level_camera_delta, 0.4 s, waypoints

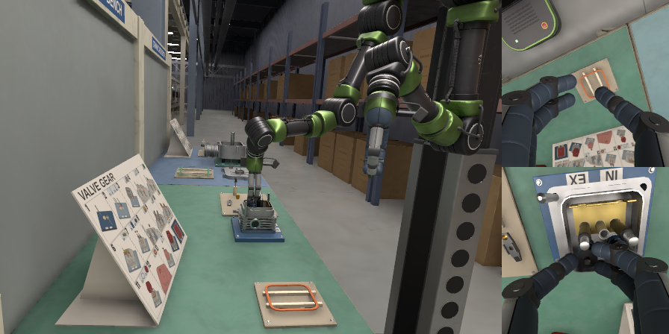R 24 316 1098, 0 100 0, 13 0 -99, 15, tips 0 -16 145, 12 15 146, -12 16 146. L 256 118 661, 0 100 0, -39 0 -92, 20, tips 0 19 145, 12 -18 146, -12 -18 147. Base. Camera 437, 1 19 98, 100 -6 0

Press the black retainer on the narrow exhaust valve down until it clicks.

R500495500500500500492t500505500i500496500m500496500 L500500500500500500499t500500500i500500500m500500500 B500500500
